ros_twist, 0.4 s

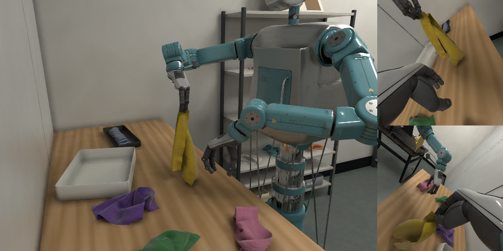R 478 -41 292, 0 0 -100, 18 98 0, 0, tips 16 44 122, 18 56 125, 4 53 123. L 448 190 142, 0 0 -100, -57 82 0, 39, tips 15 -20 124, 21 -74 125, 4 -74 125. Base. Camera 849 914 532, -36 -89 -29, -92 38 -2

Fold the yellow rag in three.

right_twist: {linear: {x: 0.000, y: 0.000, z: 0.002}, angular: {x: 0.00, y: 0.00, z: 0.00}}
right_gripper: {position: 0.000}
right_thumb: {thumb_x: 0.000, thumb_y: 0.000, thumb_z: 0.000}
right_index: {index_x: 0.000, index_y: 0.000, index_z: 0.000}
right_middle: {middle_x: 0.000, middle_y: 0.000, middle_z: 0.000}
left_twist: {linear: {x: 0.000, y: 0.000, z: 0.000}, angular: {x: 0.00, y: 0.00, z: 0.00}}
left_gripper: {position: 0.039}
left_thumb: {thumb_x: 0.000, thumb_y: 0.000, thumb_z: 0.000}
left_index: {index_x: 0.000, index_y: 0.000, index_z: 0.000}
left_middle: {middle_x: 0.000, middle_y: 0.000, middle_z: 0.000}
cmd_vel: {linear: {x: 0.000, y: 0.000}, angular: {z: 0.000}}
